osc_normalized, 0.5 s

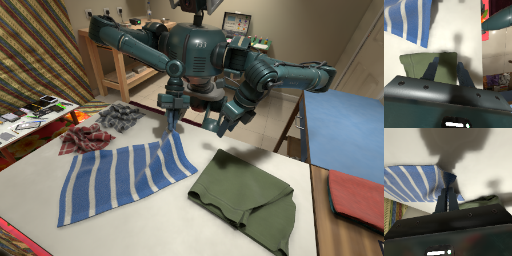R 414 80 847, 38 13 -91, -74 64 -22, 5. L 415 279 909, -5 -25 -97, -92 39 -5, 44. Base. Camera 889 336 1275, -73 -27 -62, -40 91 7

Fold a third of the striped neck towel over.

[-0.241, -0.231, -0.175, 0.017, 0.014, 0.037, 0.91, 0.130, -0.074, -0.021, -0.019, 0.003, -0.100, 0.20, 0.000, 0.000, 0.000]
